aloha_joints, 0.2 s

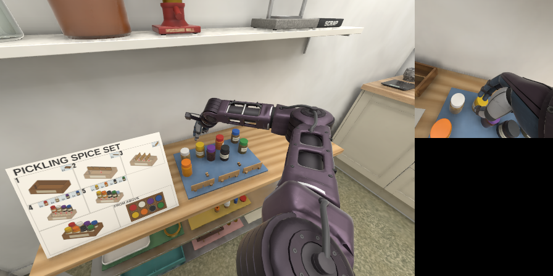R joints 105 85 -111 100 64 -55 76, 493 -448 186, 18 26 -95, 70 -72 -6, 17, tips 13 25 104, 20 54 105, 6 54 105, -8 34 56, -17 33 50. Torso joints 650. Base. Head -50 38. Camera 106 -69 603, 51 -60 -62, -76 -65 0
[1.830, 1.476, -1.931, 1.737, 1.120, -0.967, 1.335, 0.21, 0.013, 0.025, 0.104, 0.020, 0.054, 0.105, 0.006, 0.054, 0.105, -0.008, 0.034, 0.056, -0.017, 0.033, 0.050, 0.650, 0.000, 0.000, 0.000, -0.864, 0.668]

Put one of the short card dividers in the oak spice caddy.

[1.830, 1.475, -1.931, 1.737, 1.120, -0.967, 1.335, 0.21, 0.013, 0.025, 0.104, 0.020, 0.053, 0.105, 0.006, 0.055, 0.105, -0.008, 0.034, 0.056, -0.017, 0.033, 0.050, 0.650, 0.000, 0.000, 0.000, -0.870, 0.668]
